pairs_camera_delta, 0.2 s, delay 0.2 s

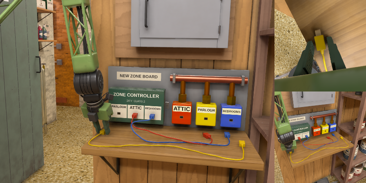R -137 167 1140, 16 83 53, 92 8 -39, 32. Base. Camera 365, 1 -99 -17

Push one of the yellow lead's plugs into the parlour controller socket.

position x=+0 y=+0 z=+0 grip=-32 | base forward=+0 left=+0 turn_left=+0.0
